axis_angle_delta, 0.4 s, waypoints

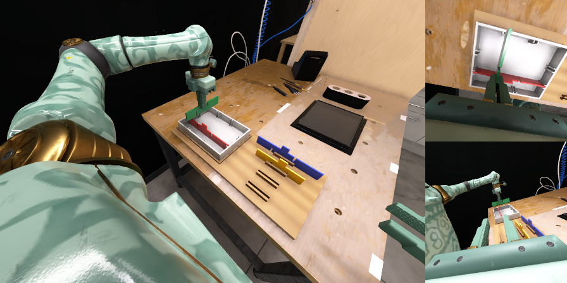R 378 -101 227, 11 99 1, 99 -11 -1, 30. L 453 442 140, 0 0 -100, 0 -100 0, 4. Base. Head 46 48. Camera 139 56 468, 47 48 -74, 72 -70 0

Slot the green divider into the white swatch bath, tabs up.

right position: 0.0 0.0 0.0
left position: 0.1 -0.3 -3.1; rotation: 0.05 -1.00 0.00 3.8; gripper: 0.0
